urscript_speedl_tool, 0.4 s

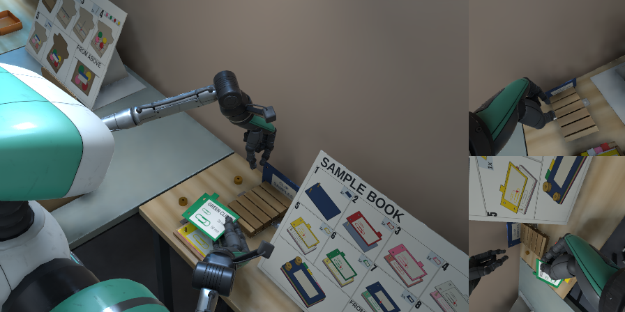R 28 903 766, -16 2 99, 49 87 6, 0, tips 15 39 124, 20 52 126, 4 51 124, -12 49 122, -28 49 110. L 88 873 929, -3 96 -28, -70 -22 -68, 7, tips 15 -31 124, 16 -62 126, 7 -43 74, -10 -40 66, -21 -39 60. Base. Camera 1000, 3 68 74, 100 -4 0

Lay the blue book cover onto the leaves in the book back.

speedl(in_tool([-0.032, 0.034, -0.013, -0.35, -0.19, 0.42]), a=5) # right
rq_move(255) # right
set_thumb([0.000, 0.000, 0.000]) # right
set_index([0.000, 0.000, 0.000]) # right
set_middle([0.000, 0.000, 0.000]) # right
set_ring([0.000, 0.000, 0.000]) # right
set_little([0.000, 0.000, 0.000]) # right
speedl(in_tool([0.026, -0.101, 0.025, 0.61, 0.01, 0.02]), a=5) # left
rq_move(238) # left
set_thumb([0.000, 0.000, 0.000]) # left
set_index([0.000, 0.000, 0.000]) # left
set_middle([0.000, 0.000, 0.000]) # left
set_ring([0.000, 0.000, 0.000]) # left
set_little([0.000, 0.000, 0.000]) # left
set_base([0.000, 0.000, 0.000])
